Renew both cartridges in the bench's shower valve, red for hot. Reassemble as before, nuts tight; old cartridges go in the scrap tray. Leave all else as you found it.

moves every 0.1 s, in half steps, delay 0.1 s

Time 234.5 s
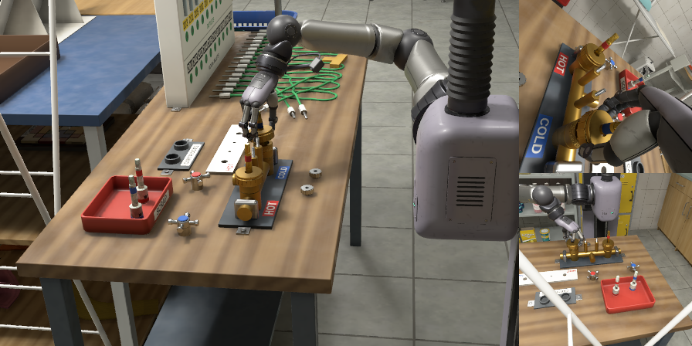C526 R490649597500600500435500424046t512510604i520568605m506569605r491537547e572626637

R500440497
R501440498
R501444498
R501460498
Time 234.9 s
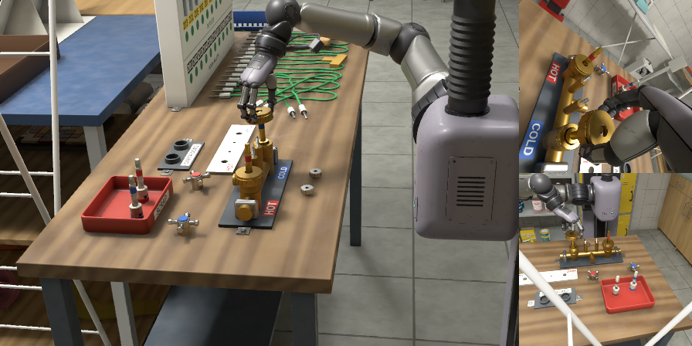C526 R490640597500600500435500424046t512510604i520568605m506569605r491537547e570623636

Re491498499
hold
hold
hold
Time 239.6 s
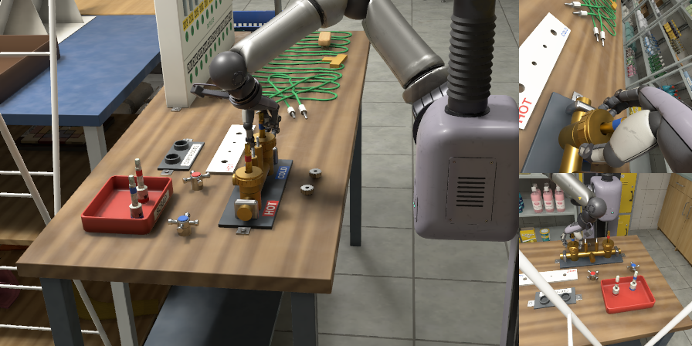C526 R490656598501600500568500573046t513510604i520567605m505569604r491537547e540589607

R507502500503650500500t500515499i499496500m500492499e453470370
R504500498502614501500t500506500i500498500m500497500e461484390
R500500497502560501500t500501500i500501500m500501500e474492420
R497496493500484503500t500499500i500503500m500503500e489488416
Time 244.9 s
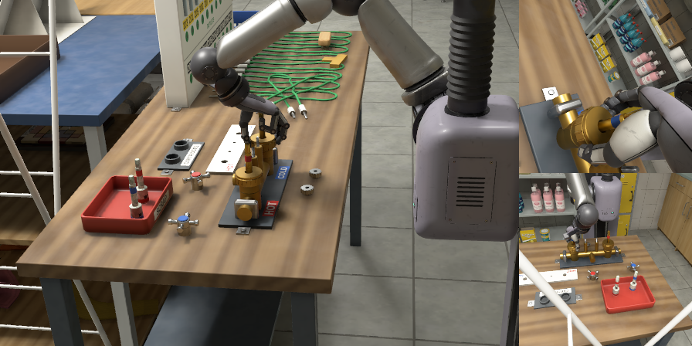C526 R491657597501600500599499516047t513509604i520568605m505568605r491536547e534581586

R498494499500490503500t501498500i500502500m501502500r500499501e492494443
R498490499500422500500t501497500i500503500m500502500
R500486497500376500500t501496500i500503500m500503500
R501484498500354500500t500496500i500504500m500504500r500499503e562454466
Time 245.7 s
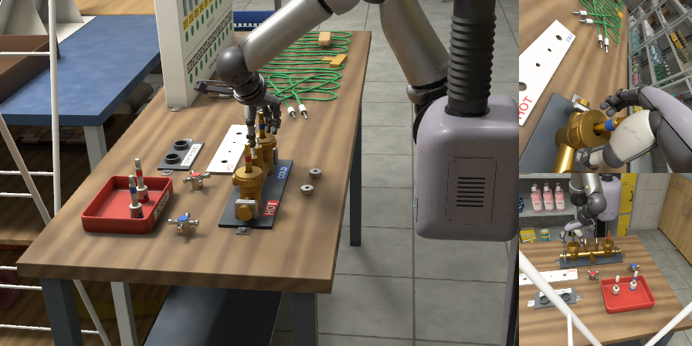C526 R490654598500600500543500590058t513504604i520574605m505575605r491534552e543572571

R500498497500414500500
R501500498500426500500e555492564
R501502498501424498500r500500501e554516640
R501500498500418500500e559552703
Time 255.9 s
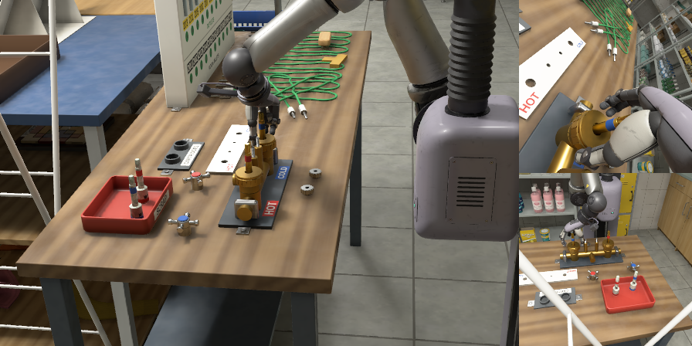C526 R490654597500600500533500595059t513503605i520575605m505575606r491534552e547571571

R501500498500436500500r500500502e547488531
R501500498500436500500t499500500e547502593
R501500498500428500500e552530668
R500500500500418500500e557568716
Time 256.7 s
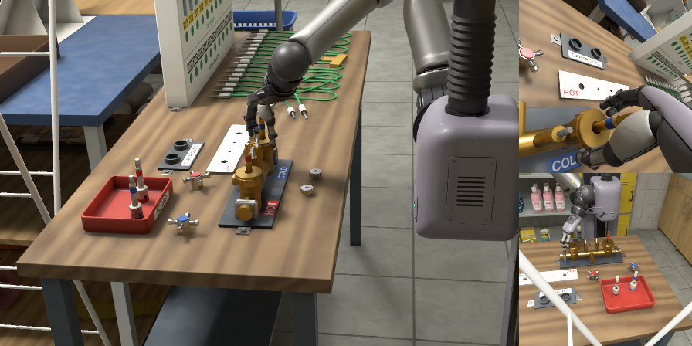C526 R490654597501600500442501581058t512504605i520574605m505575606r491534556e566582613

R500502497499372502500e553718615
R500506497499362502500e539708575
R499510502502358501500
R499512504500356503500
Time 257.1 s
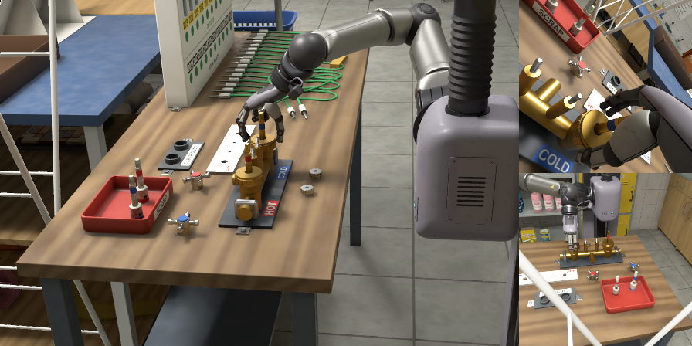C526 R490654596501600499402501521058t512504605i520574605m505575606r491534556e575617635

R500512503500356503500e499528504
R498510499498364503500t500503500i500496500m500496500e478490499
R498506499500402503500t500510500i500490500m500495500e472480497
R497502498500446503500i500496500
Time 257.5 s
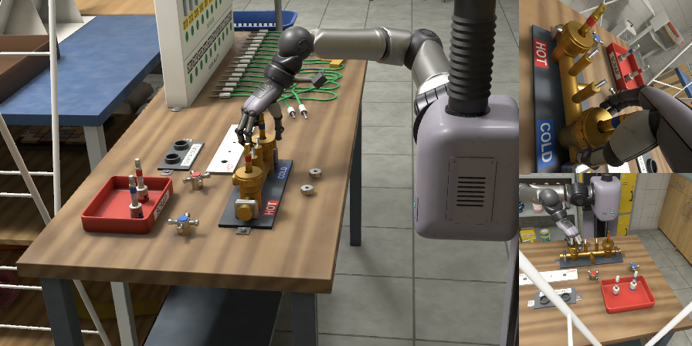C526 R491657597501600500419501441057t512504605i520574606m505574606r491534556e576627637

Rt500499500i500495500m500495500
Ri500501500m500495500
Rt500503500i499498500m500498500
Rt500514499i499495500m500496499r500500498
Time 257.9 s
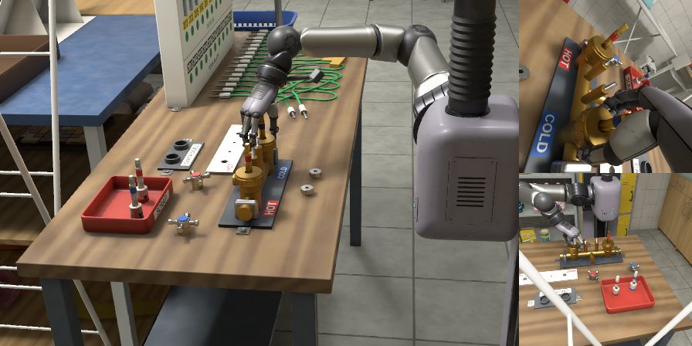C526 R490657597500600500435500424050t513506605i520569606m505569606r491534556e573625637

Rt501524497i499490499m500492498
R501498498500508500500t501524496i499489498m500490497r500500497
R500500497500546500500t501524495i499487498m500488497
R500500497501590498500r500500498
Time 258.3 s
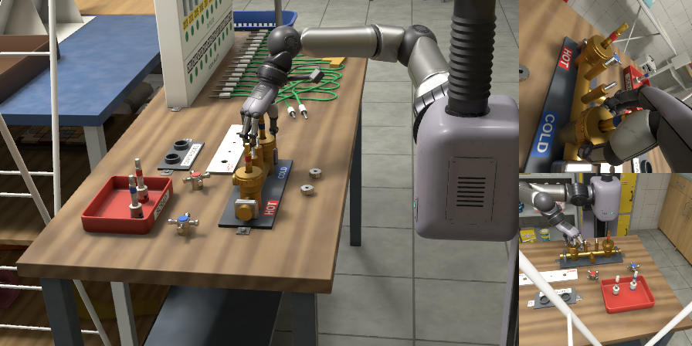C526 R490657597500600500430500429047t513509605i520568605m505568605r491534553e574625637

R500500497500624500500r500500498
R501498498500636500500t502524496r500500498
R500498497499642502500e482474497
R500498497500646500500r500501498
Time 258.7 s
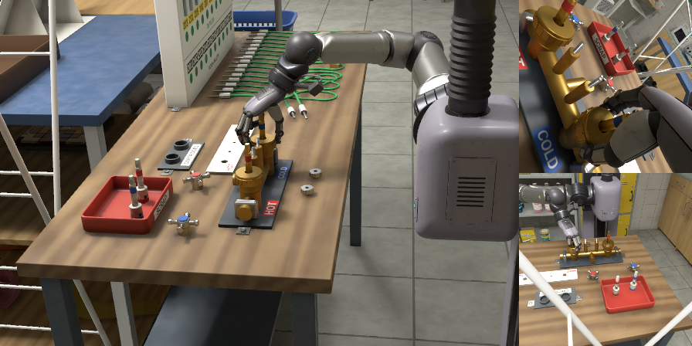C526 R490657597501600500400501496046t512509604i520568605m505568605r491534551e576627637

R500498497502648501500
R500498497502650501500
R500498497502648501500t503524496r500501498
R500498497502650501500
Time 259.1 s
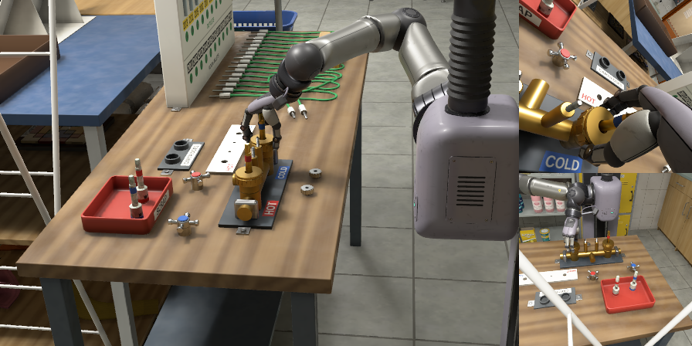C526 R490657597500600499425501566046t512509604i520568605m505568605r491535549e567615634

R500498497501648498500e394404414
R500498497501648498500e407402396
R501498498502648497500e422402379
R501498498501648498500e434408366
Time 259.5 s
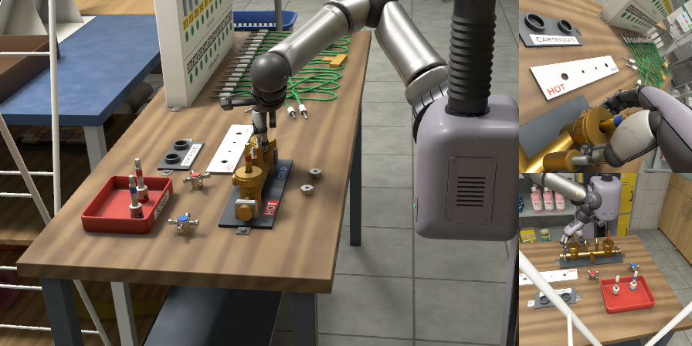C526 R490657597500600499512500599046t512509604i520568605m505568605r491536547e547593615

R500498497503630500500t504524496r500501499e450428375
R500498497502606501500e461450393
R500498497502584501500e470466412
R500498497500574500500e473478421
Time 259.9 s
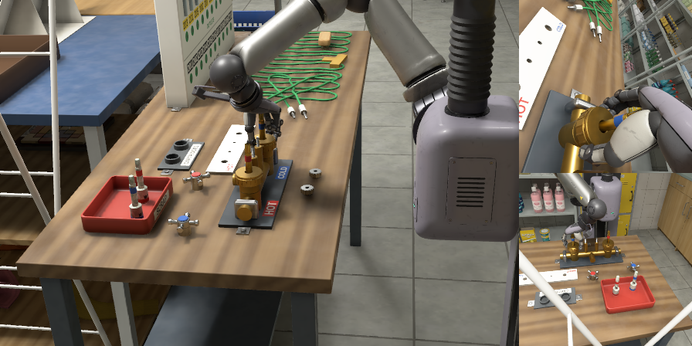C526 R490657597500600500572500569046t512509604i521568605m506568605r491537547e539582596

R500498497500570500500e472486426
R500498497500570500500e471492430
R500498497502572501500e471498435
R500498497500572500500t505524496e470504439
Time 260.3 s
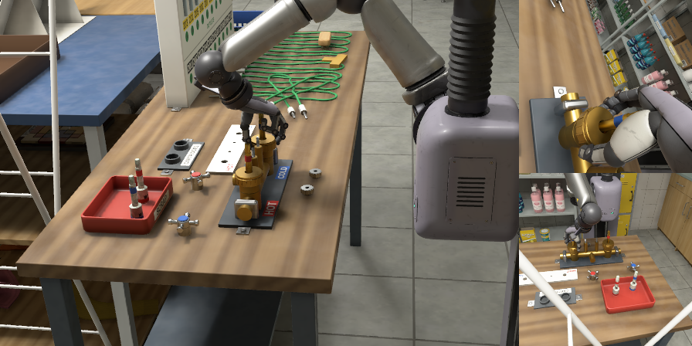C526 R490657597500600500592500539046t512509604i521568605m506568605r491537547e535580587

R500498497500572500500e470510442
R500496497500570500500e470514446
R501496496500552500500t508524496
R499496494500530500500
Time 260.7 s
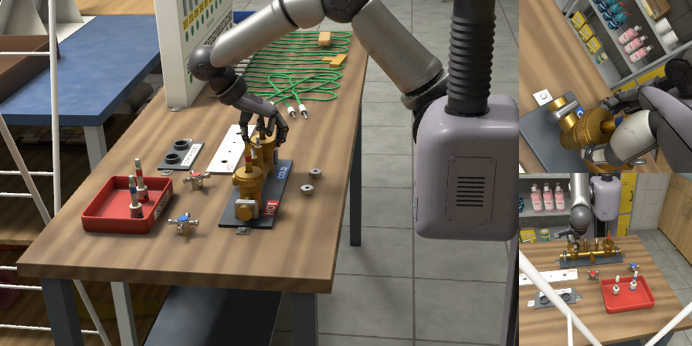C526 R490657598500600500600500498046t510510604i521567605m506569605r491537547e530582577

hold
Rt509523496i497488498m498486497
hold
R500498497500500500500
Rt510522495
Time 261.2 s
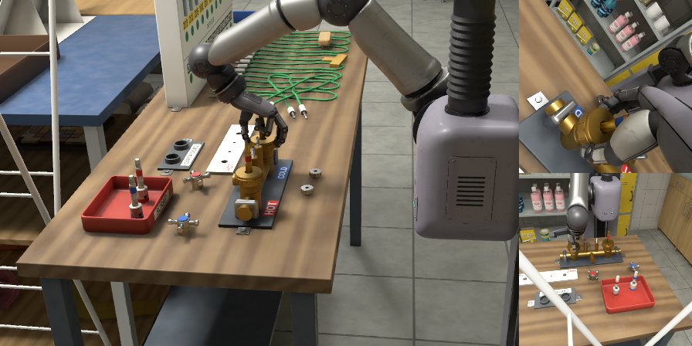C526 R490657598500600500600500491046t511510604i522567605m506570606r491537547e529583575

hold
R501498496
Rt508521496
Rt504510500i498494500m499493499
R500498493t499500500i500501500m500501500e497502490
R500490493t499499500i500502500m500502500e497500480
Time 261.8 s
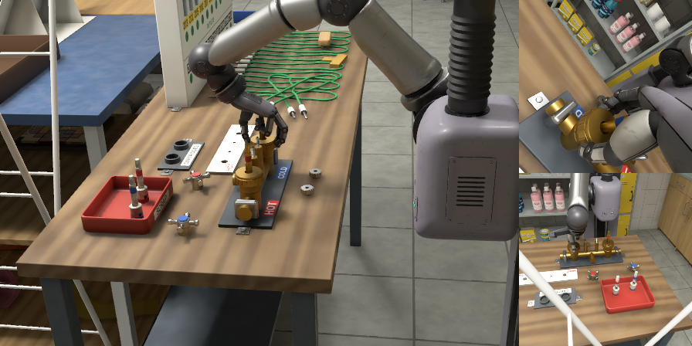C526 R490657598500600501600500491047t513510605i521568606m506570606r491537547e529582574

R500478493t500498500i500503500m500503500e498498472
R502452494t500497500i500503500m500503500e505494466
R502426497t500493500i499505500m500506500r500499502e513488472
R501406498t500494500m500504500r500499504
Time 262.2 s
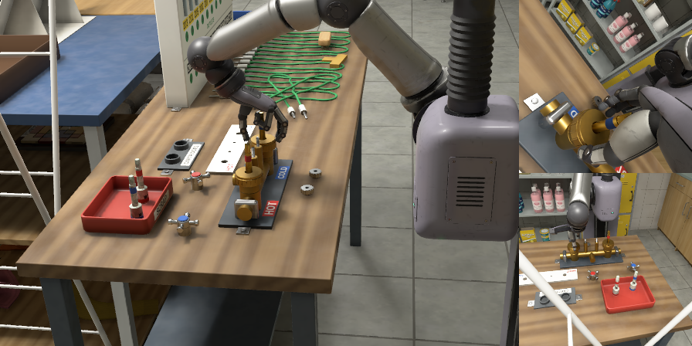C526 R490653597500600500600500491053t513507605i522572606m506574606r491537547e529582570

R501400498t500498500i499501500m500499500r500499504
R499416502500492500500t500494500i499506500m500504500r500499505
R496440505500480500500r500499504
R490466517500450500500r500499504
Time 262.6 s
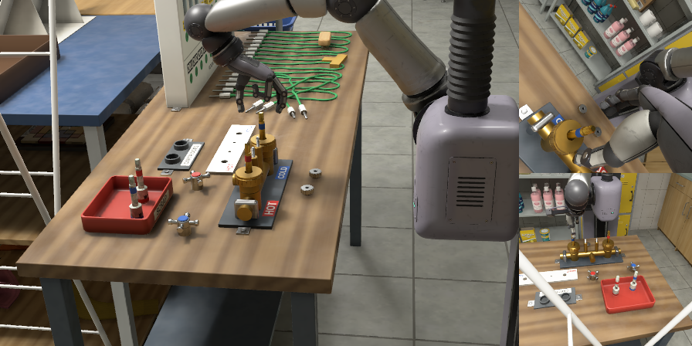C526 R490636598500600500600500495067t512499605i520579606m506579606r491535553e532579568

R485484531500416500500
R478494544500386500500e526482502
R474498550500368500500e541472505
R471498553500360500500e557466514
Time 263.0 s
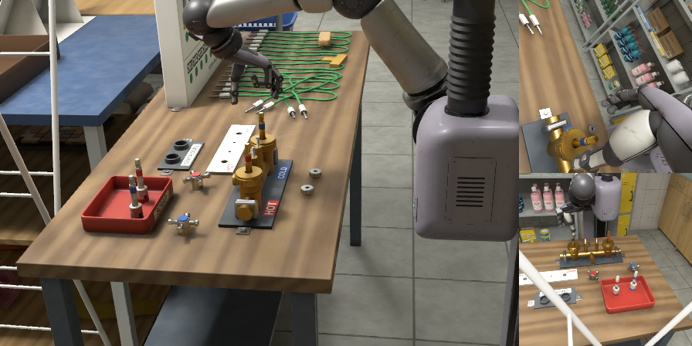C526 R487634603500600500591500541071t512497604i520581606m506581606r491534555e534578567

R471498553500358500500e570462523
R471504553502356501500e580462540
R471512553502356501500e584468561
R471532553502356501500e581480583
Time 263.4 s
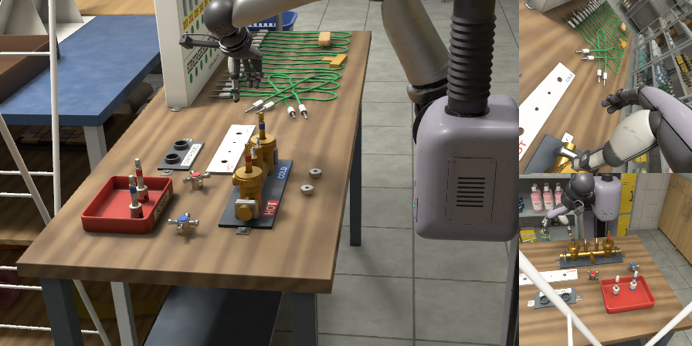C526 R482635613500600500531500595071t512497604i520581606m506581606r491534555e545572571

R471558553500356500500e572498606
R473586552500356500500e558520631
R471608551499356502500e547548654
R472618549499360502500e541582675
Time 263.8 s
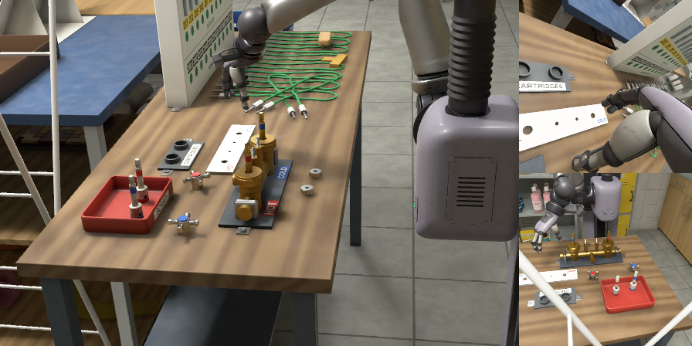C526 R477645622501600500449500586071t512497605i520581606m506581606r491534555e557570588

R474618546499368502500e539624688
R480600538499394502500e533634662
R487574528499428502500
R494542515500462503500
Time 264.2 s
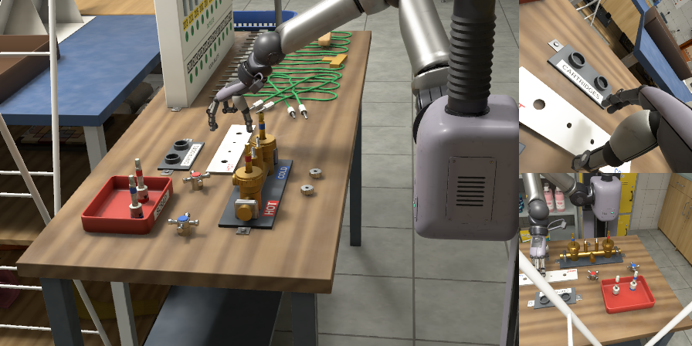C526 R473663630501600500405501530071t512497605i520581606m506581606r491534555e563587618

hold
R500506500
R501502498500498500500
R501500498
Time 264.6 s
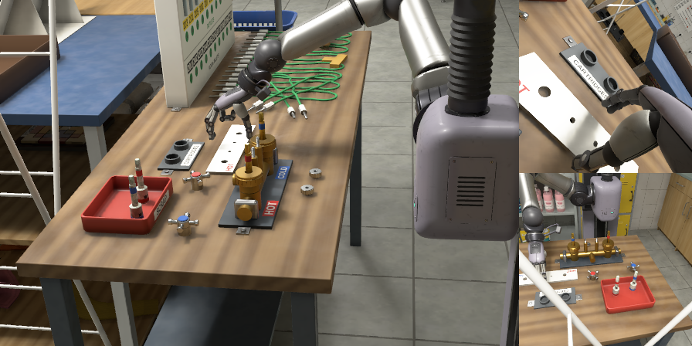C526 R472667632499600500402499519071t512497605i520581606m506581606r491534555e565596625

hold
hold
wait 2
R500510497500502500500
R500524497500504500500
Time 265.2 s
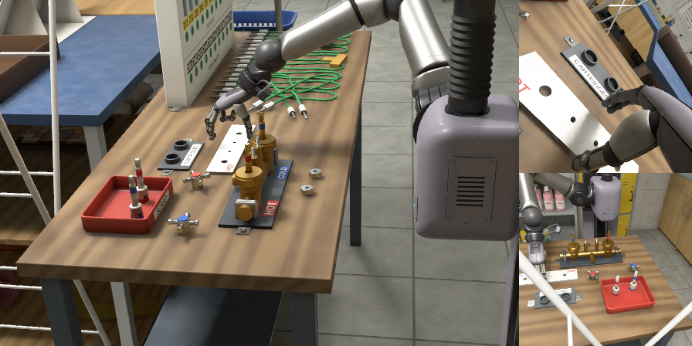C526 R472667632500600500402500518071t512497605i520581606m506581606r491534555e565596625

R500534497
R501536498
R501524498
hold
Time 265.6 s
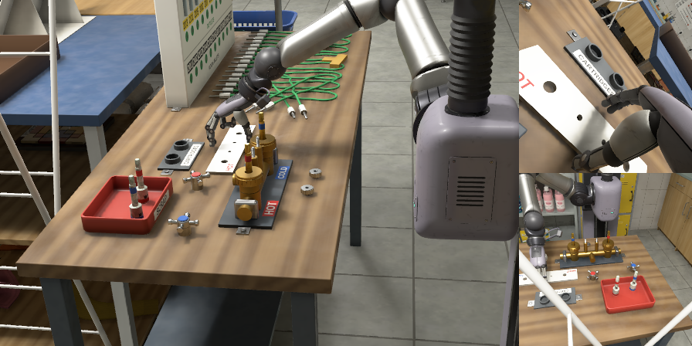C526 R472672631500600500402500520071t512497605i520581606m506581606r491534555e562596624

hold
Rt500504500i500497500m499497500
Rt500512500i500489500m500489500
Ri500489500
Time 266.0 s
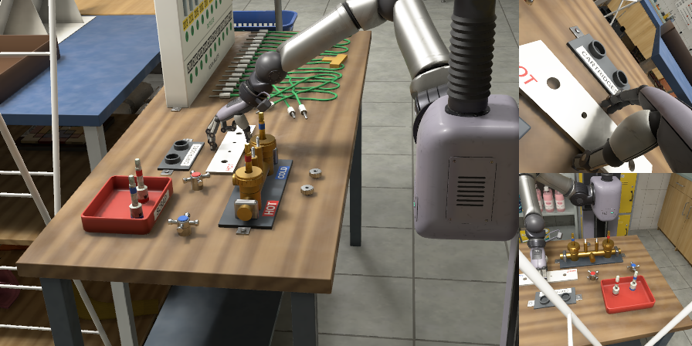C526 R472674631500600500402500520067t512500605i520579606m505580606r491534555e562596624

Rt500501500i500501500m500499500
Rt500507500i500499500m500499499r500500499
Rt501516499i499494500m499496499r500500498
Rt501523497i499489499m500490498
Rt501520498m500490499r500500498
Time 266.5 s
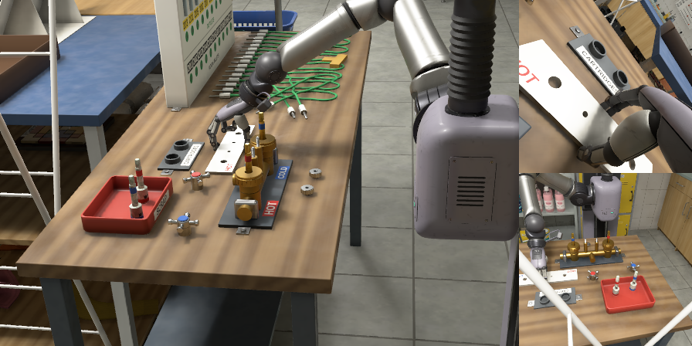C526 R472674631500600500402500520053t512508605i520574605m506574605r491534553e562596624

Rt501521497i499487499m500487498r500500498
Rr500500498
Rt501522497r500500498
Rr500500498
R501496498
R501488498r500501498
R501472498
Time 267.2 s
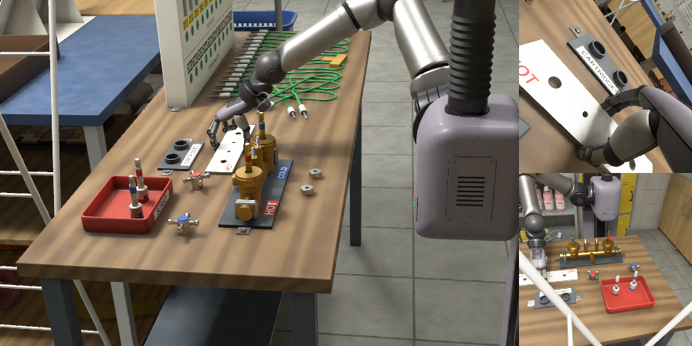C526 R472673631500600500402500520053t512508605i520573605m506573605r491534549e562596624

R500444497
R501418496r500501498
R501398491e534490497
R504392481500498500500e535498503
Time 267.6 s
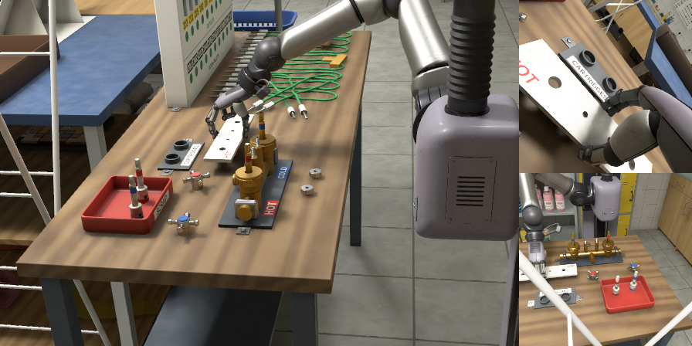C526 R472664631500600500402500520053t512508605i520573605m506573605r491536548e565595624

R507404470e538552537
R510420465e530566544
R513434465500502500500e520558537
R514436461e511526515
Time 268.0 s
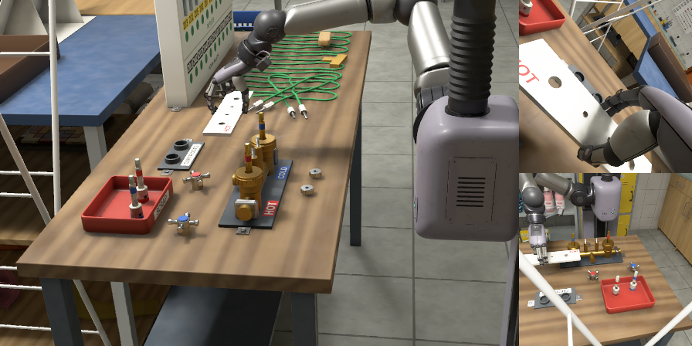C526 R473649627500600500402500519053t512508605i520573605m506573605r491536547e571600628

R519430425e504512508
R528424392e499510504
R537434366500498500500e492510504
R541454354e482508502
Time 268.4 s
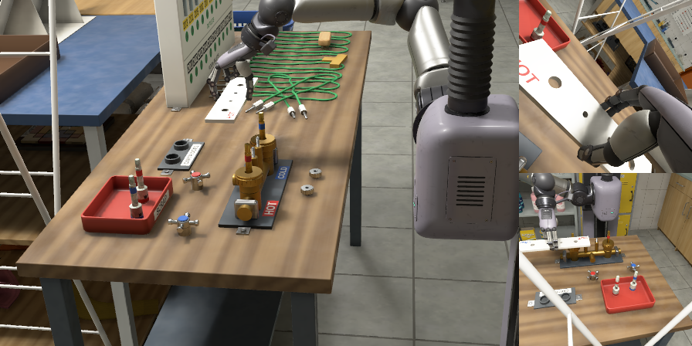C526 R477637614500600500402500520053t512508605i520573605m506573605r491536547e572603630

R541476354e471502499
R539490360e465494494
R532500380e461492492
R527508404e467492491
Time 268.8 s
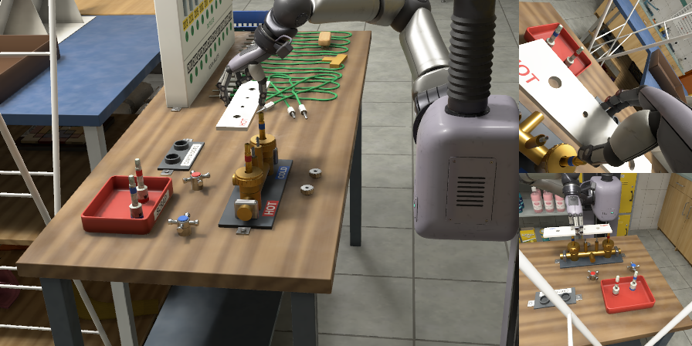C526 R484633590500600500402499519053t512508605i520573605m506573605r491536547e568604630

R517518436e475496494
R511524461
R506520482
hold
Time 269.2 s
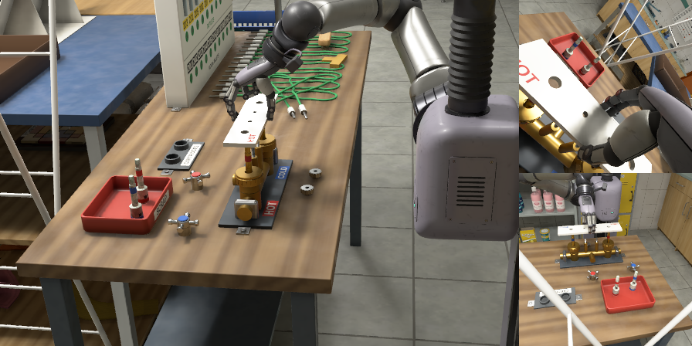C526 R487636579500600500402500519053t512508605i520573605m506573605r491536547e563603628

hold
R500498497500498500500
hold
hold
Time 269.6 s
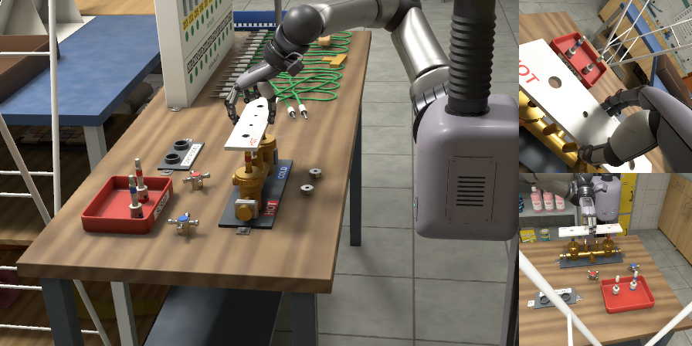C526 R487637579500600500402500519053t512508605i520573605m506573605r491536547e563603629

hold
R501500498
R502502497500502500500
R502506497
R502510497
R501512498
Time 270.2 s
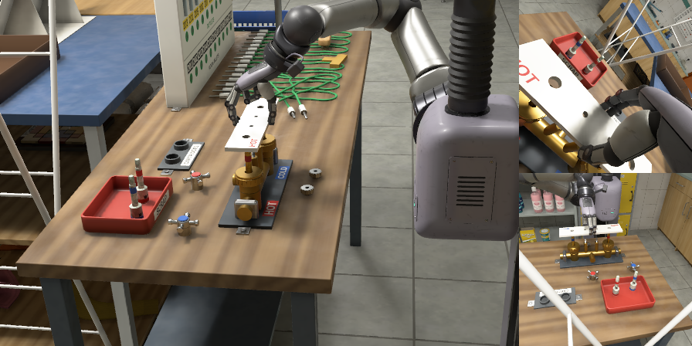C526 R487638579500600500402500519053t512508605i520573605m506573605r491536547e563603629

R501512498
R501512498
R500512497
R500514497
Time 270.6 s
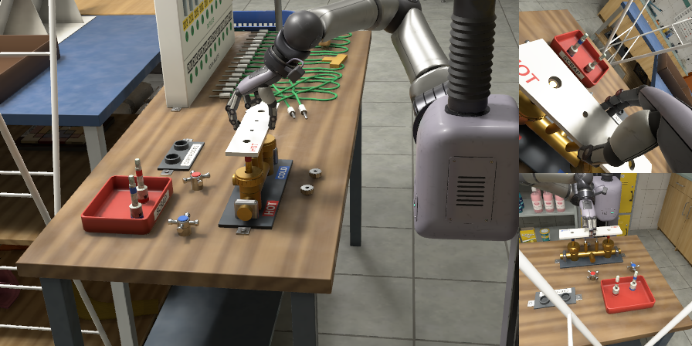C526 R487640579500600500402500519053t512508605i520573605m506573605r491536547e563604629

R500512497
R501512498
R501512498
R501512498
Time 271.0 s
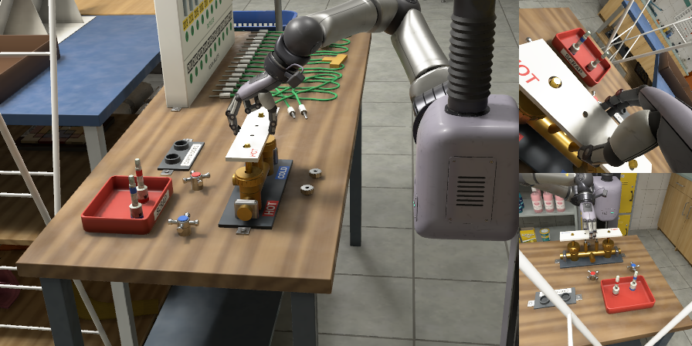C526 R487643579500600500402500519053t512508605i520573605m506573605r491536547e563605629

R498512499
R498512499
R498514499
R500514497
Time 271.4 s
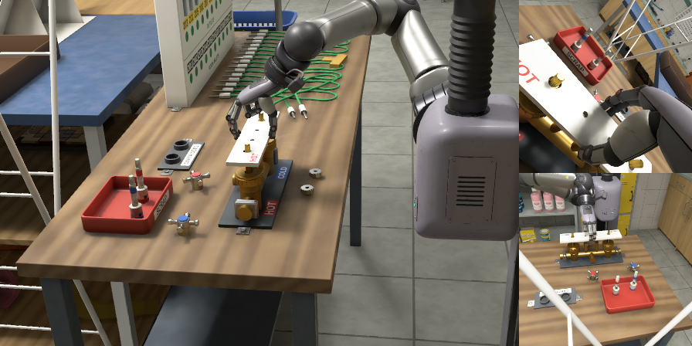C526 R487645579500600500402500519053t512508605i520573605m506573605r491536547e563605630

R500512497
R500512497
R501512498
R501512498
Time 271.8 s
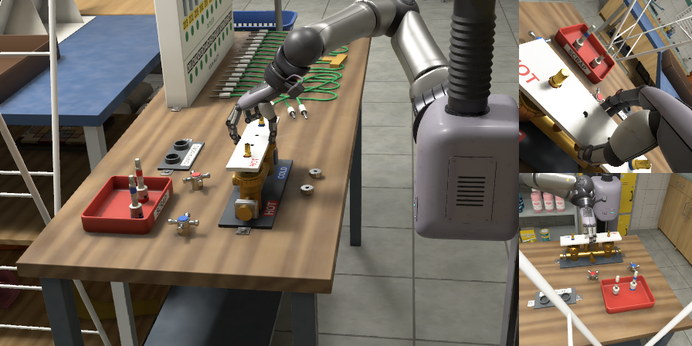C526 R487647579500600500402500519053t512508605i520573605m506573605r491536547e562606630

R501512498
R500512497
R500512497
R501508498
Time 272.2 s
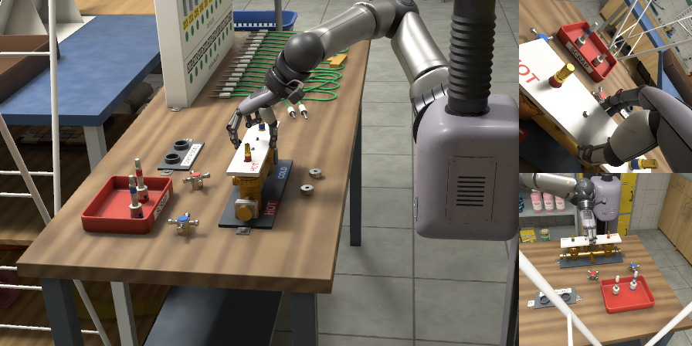C526 R487650579500600500402500519053t512508605i520573605m506573605r491536547e562606630

R501504498
hold
hold
Rt501518498i500491500m499491499
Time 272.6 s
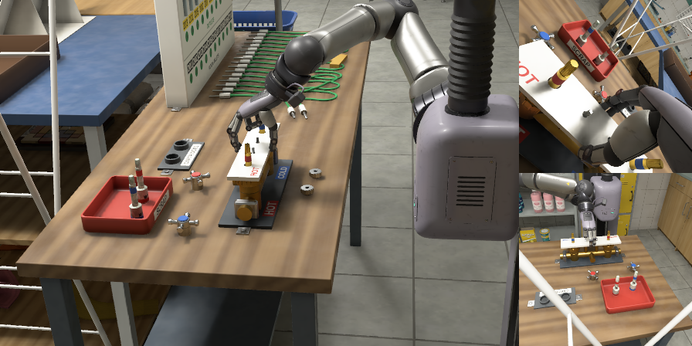C526 R487651579500600500402500519053t512508605i520573605m506573605r491536547e562607630

R500498497500498500500t500507500i500496500m500497500
Rt500499500i500501500m500501500
R501496498t500498500i500502500m500502500
R501486498t500497500i500503500m500503500
R501474498t500496500i500504500m500504500
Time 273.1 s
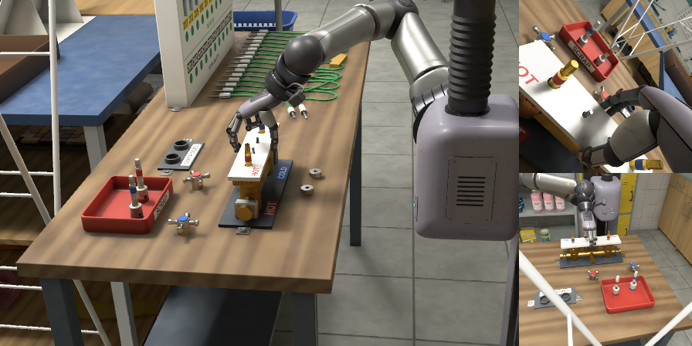C526 R487651579500600499402500518057t512505605i520575605m505575605r491536547e562607630

R504460501500494500500t500492500i500506500m500506500r500499503
R510456503500482500500r500499504
R529464514500454500500t501496500r500499504
R550480523500422500500r500499505
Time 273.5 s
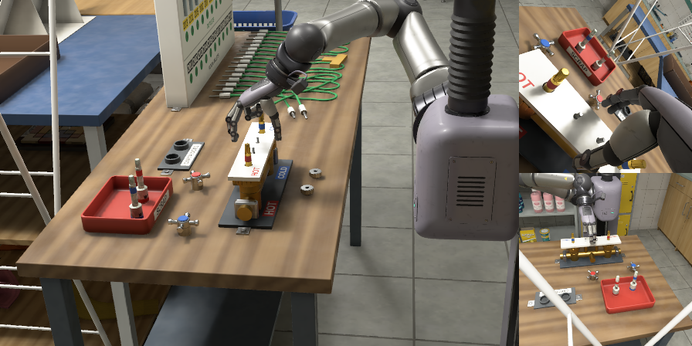C526 R488645579500600499401500512070t512498605i520581605m505581605r491535550e564606630

R570492533500392500500r500499504
R581500538500374500500t500503500i500496500m500496500r500499504
R585508539502364501500t500511500i500488500m500488500
R585522539502362501500i500488500m500488500
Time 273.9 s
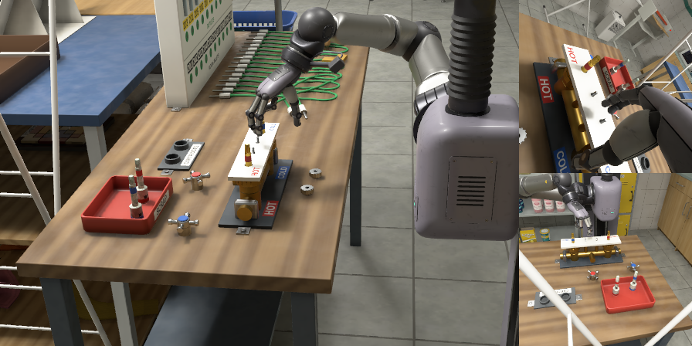C526 R502644586500600500417500444063t513501605i520576605m505577605r491534555e578627637

R580546536500370500500t500510500i500489500m500488500
R573572533498384499500t500509500i500495500m500495500
R552590523498416499500t500504500i500495500m500495500
R531594515500448500500t500503500m500497500
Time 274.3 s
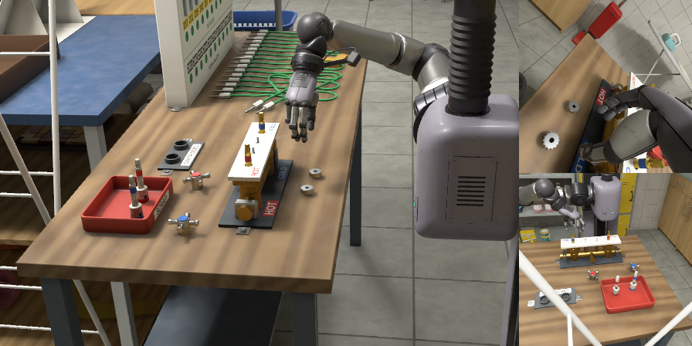C526 R513652591500600500466500406042t513512605i520566605m505567605r491534555e582635637

R514578505t500503500
R504556501i500498500m500498500
R501530498501498498500t500510498i499494499m500495499r500500498
Rt500501500i500499500m500499500r500501500
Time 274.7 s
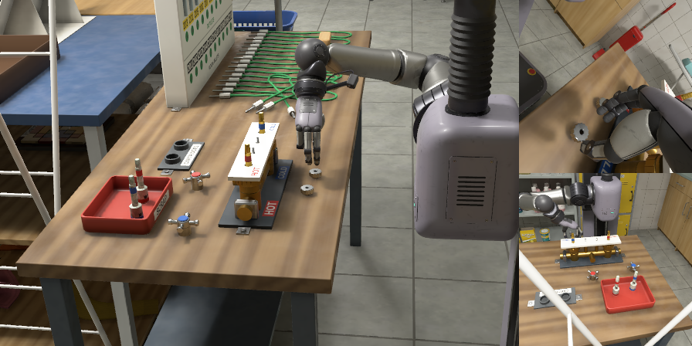C526 R516665593500600500481499402036t513515605i520563605m505563605r491534555e585641636

Rt500499500i500501500m500501500r500500501
Rr500500501
hold
R501498498500498500500
R501498498500488500500
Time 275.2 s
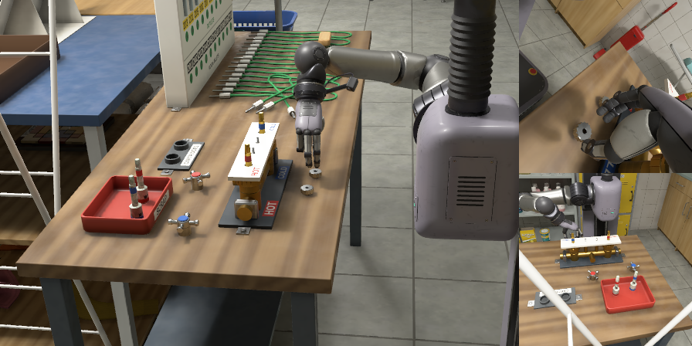C526 R516666593500600500482500402035t513515605i520563605m505563605r491534556e585641636

R500500497500476500500
R500504497500464500500
R500510497500458500500
R501522498500468500500
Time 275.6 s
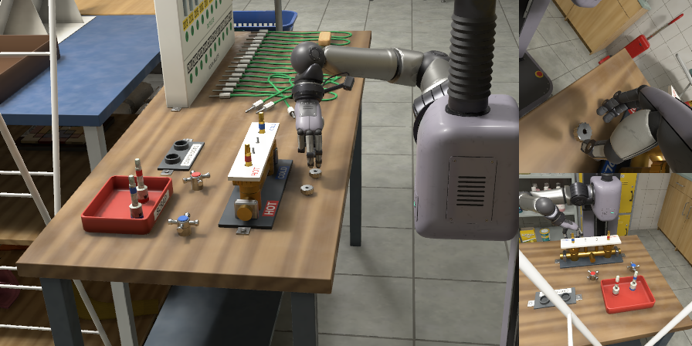C526 R516666593500600500493500400035t513515605i520563605m505563605r491534556e583639637

R501536498500482500500
R501538498
R501532498t500505500i500496500m500496500
R500518497t500512500i500489500m500488500
